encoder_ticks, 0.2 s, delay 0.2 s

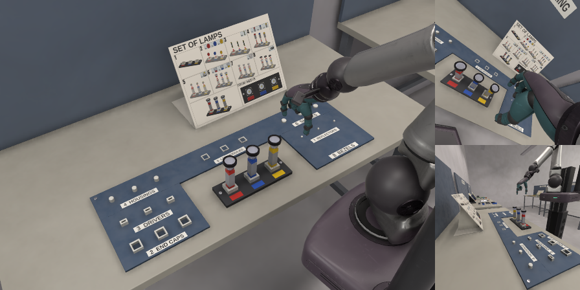R joints -55 -14 -74 137 -32 12 17, 387 -99 253, 0 0 -100, 98 -18 0, 51, tips 15 2 124, 15 92 125, 6 44 74, -10 40 66, -22 39 59. Torso joints 806. Camera -89 574 962, 55 -46 -70, -67 -75 -3
1419,1889,1211,3610,1686,2179,2243,51,15,2,124,15,92,125,6,44,74,-10,40,66,-22,39,59,806

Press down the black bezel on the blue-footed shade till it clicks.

done
